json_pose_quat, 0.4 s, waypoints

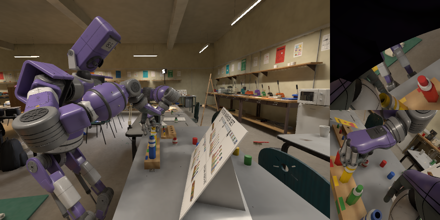R 476 -84 986, 0 0 -100, 66 75 1, 29, tips 15 16 124, 15 77 125, 6 43 74, -10 41 66. L 445 73 947, 0 1 -100, 98 21 0, 15, tips 16 -26 124, 15 -67 125, 7 -45 63, -10 -43 56. Base. Camera 649 -716 1181, -17 97 -15, 99 17 -1
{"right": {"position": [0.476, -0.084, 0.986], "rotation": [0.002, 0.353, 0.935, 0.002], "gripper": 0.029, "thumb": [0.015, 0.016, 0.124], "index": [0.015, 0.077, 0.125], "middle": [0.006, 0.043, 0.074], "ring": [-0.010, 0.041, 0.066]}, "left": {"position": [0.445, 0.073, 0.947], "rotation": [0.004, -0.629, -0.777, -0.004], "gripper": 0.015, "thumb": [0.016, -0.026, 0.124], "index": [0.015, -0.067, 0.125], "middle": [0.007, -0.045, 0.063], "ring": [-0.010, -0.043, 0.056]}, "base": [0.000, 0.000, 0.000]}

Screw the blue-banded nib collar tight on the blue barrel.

{"right": {"position": [0.476, -0.084, 0.964], "rotation": [0.002, 0.351, 0.936, 0.003], "gripper": 0.028, "thumb": [0.015, 0.018, 0.124], "index": [0.015, 0.076, 0.125], "ring": [-0.010, 0.041, 0.065]}, "left": {"position": [0.444, 0.073, 0.947], "rotation": [0.003, -0.629, -0.777, -0.004], "gripper": 0.000, "thumb": [0.016, -0.042, 0.120], "index": [0.017, -0.051, 0.120], "middle": [0.007, -0.044, 0.063]}}
